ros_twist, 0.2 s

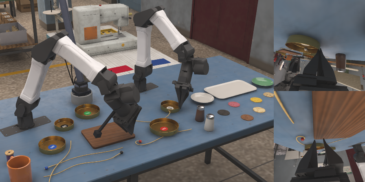R 387 -15 30, -4 61 -79, -100 -10 -3, 24. L 342 307 21, 33 -56 -76, 84 54 -3, 2. Camera 1367 -749 782, -71 56 -43, 61 79 1

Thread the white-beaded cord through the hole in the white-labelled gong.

right_twist: {linear: {x: 0.000, y: -0.002, z: 0.005}, angular: {x: -0.01, y: 0.01, z: 0.00}}
right_gripper: {position: 0.024}
left_twist: {linear: {x: 0.000, y: 0.000, z: 0.000}, angular: {x: 0.00, y: 0.00, z: 0.00}}
left_gripper: {position: 0.000}
